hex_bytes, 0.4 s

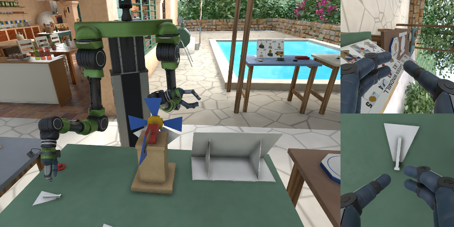R -556 671 746, -13 99 -9, -24 6 97, 18, tips 0 -18 146, 12 17 146, -12 17 146. L 139 460 1092, 95 31 -2, 30 -95 -9, 17, tips 0 18 145, 12 -17 147, -12 -16 146. Base. Camera 797, -1 44 90, 100 2 0

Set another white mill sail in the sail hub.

8B77EAA5470E6B49A3DC48008008008008008008008008008D49A3C4C8B48FD9CDDCA800800800800800800800800800800800800
